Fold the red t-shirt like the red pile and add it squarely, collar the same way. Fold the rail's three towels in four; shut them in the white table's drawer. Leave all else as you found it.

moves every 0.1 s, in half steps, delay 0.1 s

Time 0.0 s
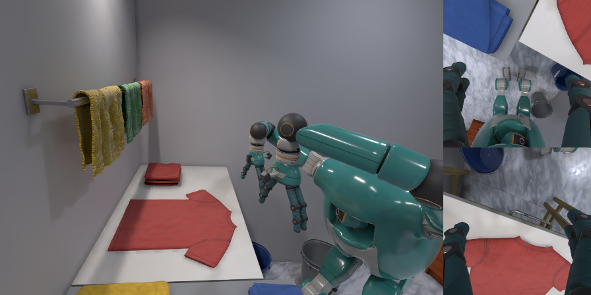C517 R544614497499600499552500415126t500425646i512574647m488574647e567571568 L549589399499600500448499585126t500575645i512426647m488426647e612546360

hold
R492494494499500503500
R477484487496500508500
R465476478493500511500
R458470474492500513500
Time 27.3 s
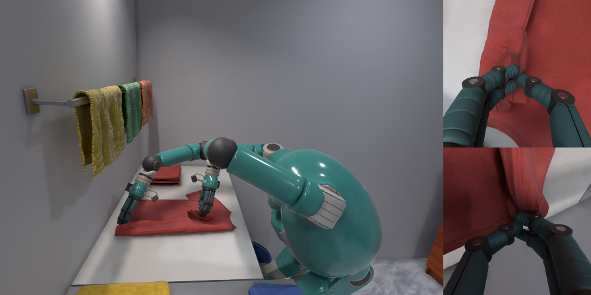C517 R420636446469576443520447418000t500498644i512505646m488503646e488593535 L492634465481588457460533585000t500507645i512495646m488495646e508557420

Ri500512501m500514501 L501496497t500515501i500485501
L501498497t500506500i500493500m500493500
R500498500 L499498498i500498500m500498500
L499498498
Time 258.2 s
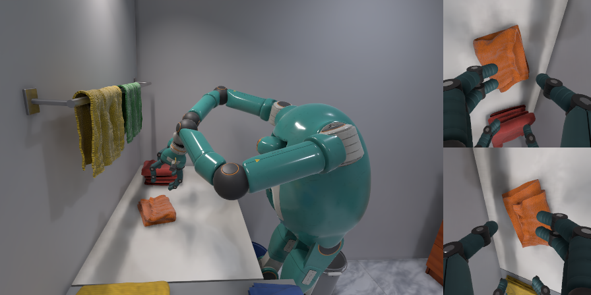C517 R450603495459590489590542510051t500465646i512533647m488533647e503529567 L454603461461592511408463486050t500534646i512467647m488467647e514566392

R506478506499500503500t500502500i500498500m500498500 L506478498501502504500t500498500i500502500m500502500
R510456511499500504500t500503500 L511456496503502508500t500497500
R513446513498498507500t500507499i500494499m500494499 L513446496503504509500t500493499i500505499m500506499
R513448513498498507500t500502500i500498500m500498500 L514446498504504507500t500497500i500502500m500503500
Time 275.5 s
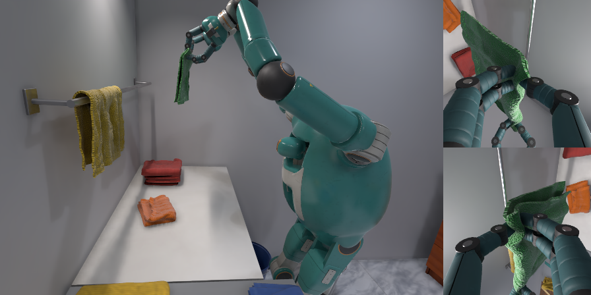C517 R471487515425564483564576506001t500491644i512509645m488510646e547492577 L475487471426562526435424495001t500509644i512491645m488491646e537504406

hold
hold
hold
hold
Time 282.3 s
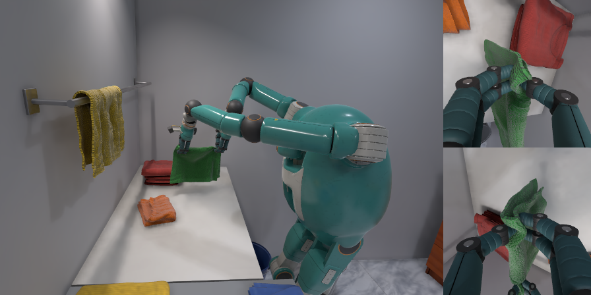C517 R503589535472590534530542414000t500493643i512509645m488509646e536516585 L460589520472588538471454584000t500508644i512491645m488491646e533544450

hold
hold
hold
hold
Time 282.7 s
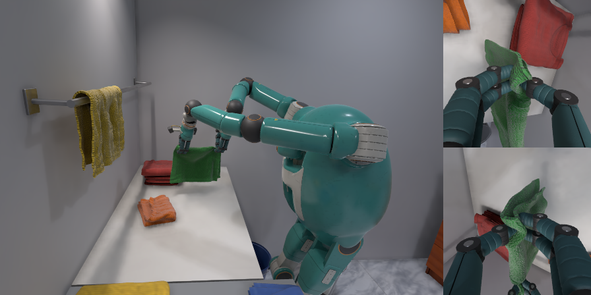C517 R503589535472590534530542414000t500493643i512509645m488509646e536516585 L460589520472588538471454584000t500508644i512491645m488491646e533544450

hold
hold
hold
R503512497 L499512498
R505526496 L501526496
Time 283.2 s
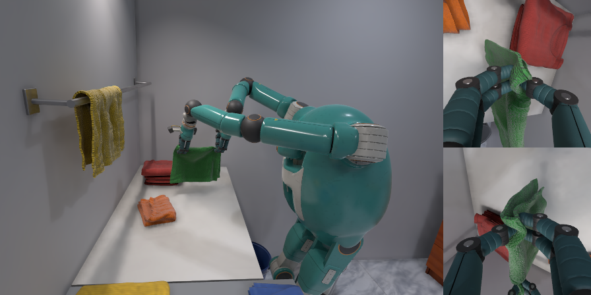C517 R503589535472590534529542414000t500493643i512509645m488509646e536516585 L460589520472588539471454584000t500508644i512491645m488491646e533544450

R506532494 L501532491
R508530491 L503530489
R507530489 L504530488
R508530487e483508480 L506532485502500499500
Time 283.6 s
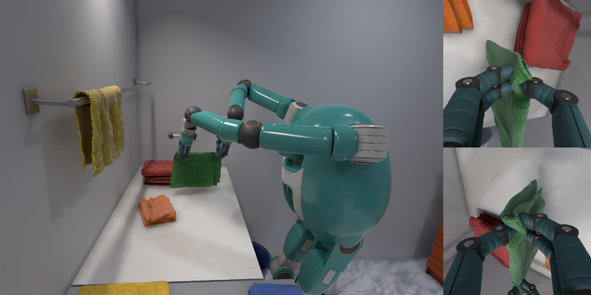C517 R504596533472590534529542414000t500493643i512509645m488509646e534519583 L461596519472588538471454584000t500508644i512491645m488491646e532548446

R508530480502500499500 L506532481
R509530476 L506532475e494534464
R511530469 L508530468
R514532466 L511532463
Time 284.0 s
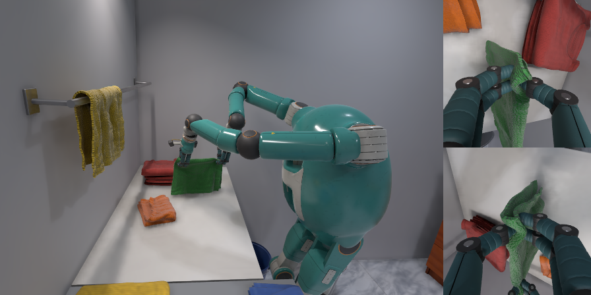C517 R506603529472590535530543414000t500493643i512509645m488509646e529522578 L462603514473588539471453584000t500508644i512491645m488491646e531555438

R515534461503500501500 L512536460502502499500
R512536460 L514534460
R512536460 L514536460
R514538460 L514538460
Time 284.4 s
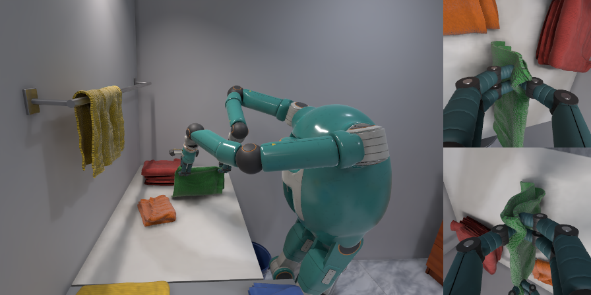C517 R509610520472589536529544415000t500493643i512509645m488509646e522527568 L465610505473587540471453583000t500508644i512491645m488491646e530562426

R516538459502500499500 L514540460502500499500
R515538457 L513540458
R515538457 L513538456
R514538460 L513538458502500499500
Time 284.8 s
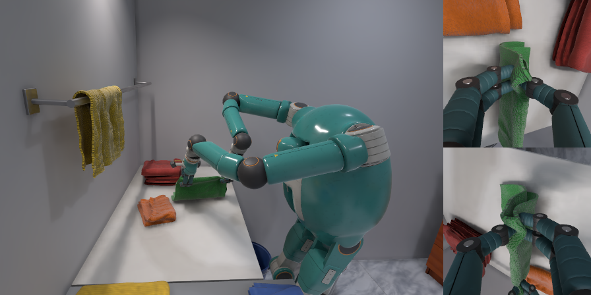C517 R512619511472589537529545415000t500493643i512509645m488509646e517534557 L469619496473587541471452583000t500508644i512491645m488491646e531569415

R515536461500502500500 L514538460
R514534460 L512536460
R513534462503500501500 L513534462500502500500
R513532464 L513532464
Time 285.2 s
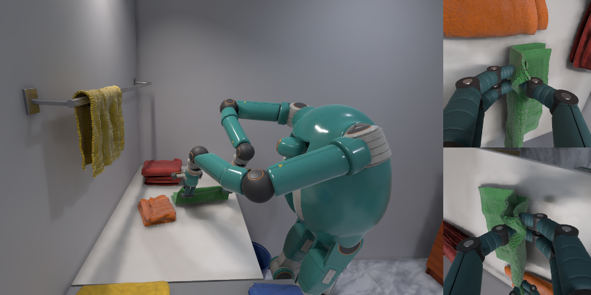C517 R515627502473588538529545415000t500493643i512509645m488509646e514542546 L472627487473587542471451582000t500508644i512491645m488491646e534575406

R511528465 L511528465502500499500
R512524467 L510524467
R511520469e500514462 L509520470
R510518472 L509518470
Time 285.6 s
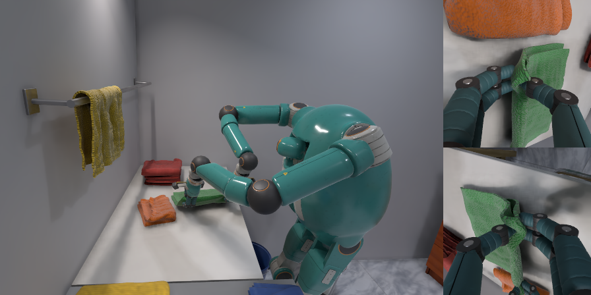C517 R518633494472588539528546416000t500493643i512509645m488509646e514548536 L474633480473586543471451582000t500508644i512491645m488491646e538579398

R510514472502500499500 L510516472503502501500
R510514472 L510514472
R510512472 L508512472
R509510476 L506510475
